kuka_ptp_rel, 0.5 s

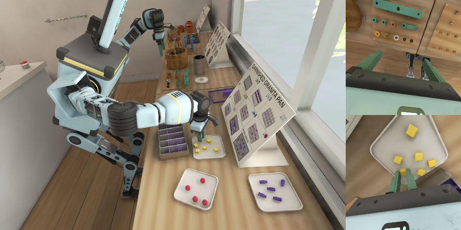R joints 128 44 -108 83 -83 76 -116, 590 -298 27, 0 1 -100, -43 -90 -1, 16. L joints 155 65 -94 121 -64 105 -121, 391 301 257, 1 0 -100, 0 -100 0, 110. Torso joints 340. Base. Camera 565 -932 659, -11 79 -60, 99 4 -13

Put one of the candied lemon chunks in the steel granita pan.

R: PTP_REL {A1 6.91, A2 1.50, A3 -0.28, A4 5.62, A5 3.23, A6 5.46, A7 9.16}
R: GRIP(13.3)
L: PTP_REL {A1 0.10, A2 -0.04, A3 0.07, A4 -0.06, A5 0.09, A6 0.09, A7 0.03}
